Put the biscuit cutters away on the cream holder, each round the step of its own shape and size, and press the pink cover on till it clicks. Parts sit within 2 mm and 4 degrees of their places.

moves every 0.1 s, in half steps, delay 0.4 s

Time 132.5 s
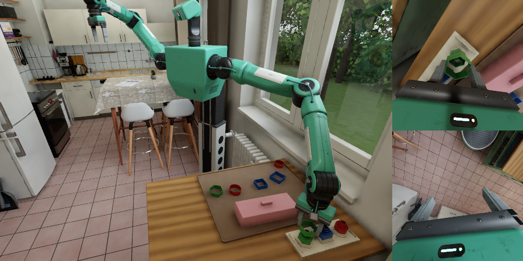C527 R362514571500600500575500434110e390485657 L600668374500600500430500571051e611562452

L502504503
hold
hold
hold
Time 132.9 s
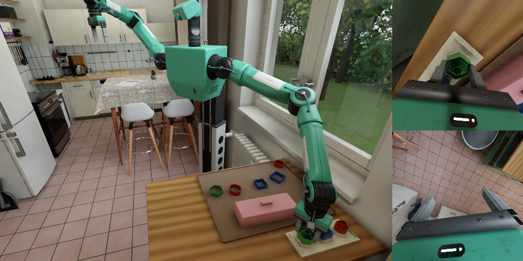C527 R362514571500600500575500434110e390485657 L600679374500600500430500572051e608571451

L498498501
L498500501
L498502501
L499506503
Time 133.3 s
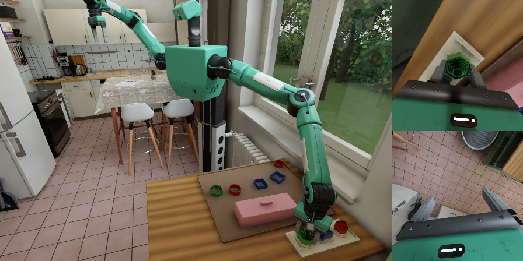C527 R362514571500600500575500434110e390485657 L600679375500600500430500572051e608572451

L499506503
L499504503
hold
hold
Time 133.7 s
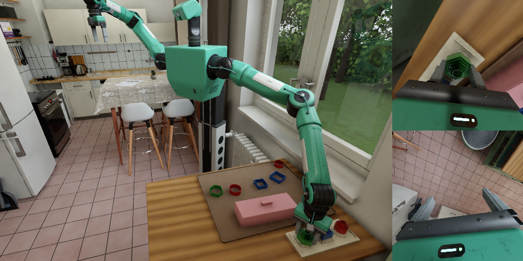C527 R362514571500600500575500434110e390485657 L600680374500600500430500572051e608573451

L501498502500500500510
hold
hold
L499498503
